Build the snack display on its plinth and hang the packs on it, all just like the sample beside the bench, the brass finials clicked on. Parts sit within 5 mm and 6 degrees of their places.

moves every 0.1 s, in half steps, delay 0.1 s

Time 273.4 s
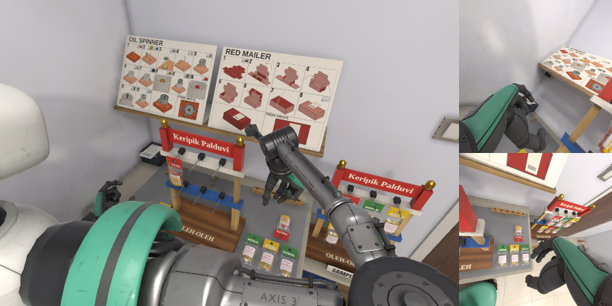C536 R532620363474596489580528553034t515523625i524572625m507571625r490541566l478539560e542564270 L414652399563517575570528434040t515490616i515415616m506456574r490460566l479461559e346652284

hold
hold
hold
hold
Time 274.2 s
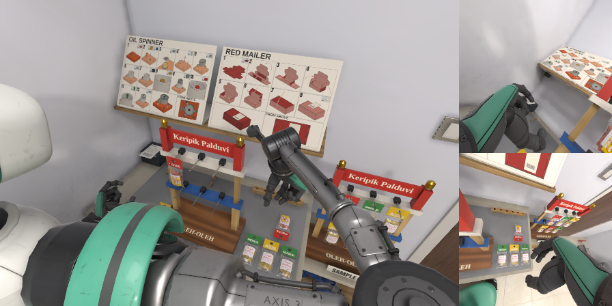C536 R533620362473596489580528553034t515523625i524572625m507571625r490541566l478539560e542564270 L415652399563517575570528435040t515490616i515415616m506456574r490460566l479461559e346652285

Rt500497500i499504501m499497499
Rt500487501i497515502m498484489
Rt500475501i496526501m499473470
Rt500470498i495528497m500477459
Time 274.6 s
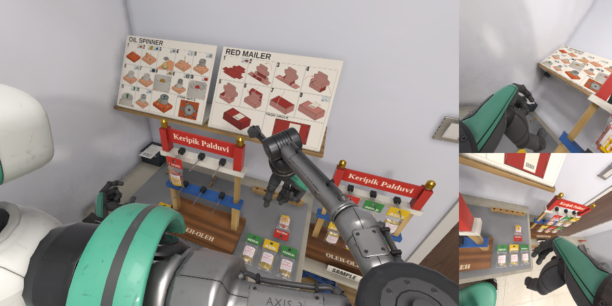C536 R533620362473596489580529553041t515515626i522582627m505561618r490541566l478539560e542564270 L415652399563517575570528435040t515490616i515415616m506456574r490460566l479461559e346652284

Rt500478497i493519496m501489464
Ri495508497m501497482
Rm501499494
Rm500500496
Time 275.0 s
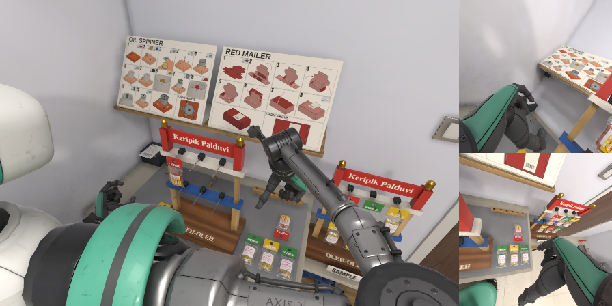C536 R534620362473596489580529553070t515489623i515605624m506543578r490541566l478539560e542564270 L415652399563517575570528435040t515490616i515415616m506456574r490460566l479461559e346652284

R500500500t500501501i500498501m500501497
R507504502500506497500t500507501i500492501
R517512507502512493500t500512501i500488501
R531538518501518489500t500514501i499488499
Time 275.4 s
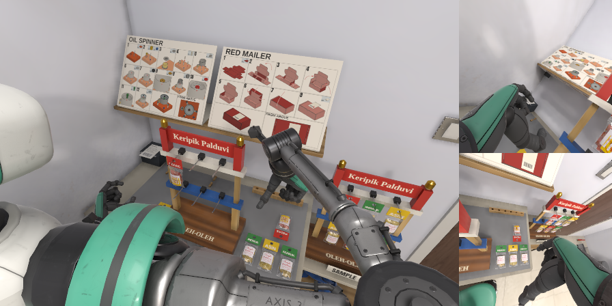C536 R535621363474596490582527551065t515491624i515599625m506543575r490541566l478539560e542564270 L415652399563517575570528435040t515490616i515415616m506456574r490460566l479461559e346652284

R543566531500522484500i499489493
R548578540500526484500i500493494
R548580546501528486500t500500497i500497494
R545580551501528486500t500501497i500500498
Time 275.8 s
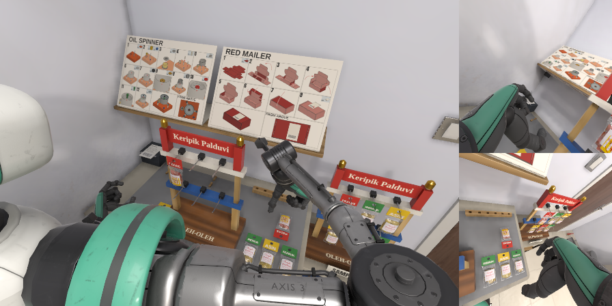C536 R544635370482598494592519536045t515504625i515585619m506544575r490541566l478539560e546570278 L415652399563517575570528435040t515490616i515415616m506456574r490460566l479461559e346652284

R543580552502528487500t500504492
R540580555504530489500t500505500i500496500m500500499l500500499
R537582555505532488500t500499501i501500500m500500499l501500500
R534582558506532489500t500501497i500501500m500500499
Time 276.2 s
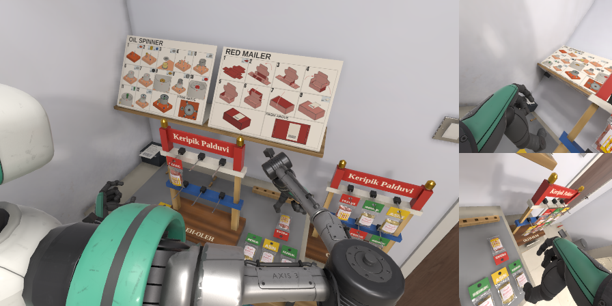C536 R554652381489599498598511515041t515508621i515584618m506544574r490541566l478539559e548589292 L415652399563517575570528435040t515490616i515415616m506456574r490460566l479461559e346652284

R533580559509530489500t498501495i500502500m500500501
R530582559509530489500t499501496m500500501
R526582560512532489500t500500498e461564571
R521582561515530490500
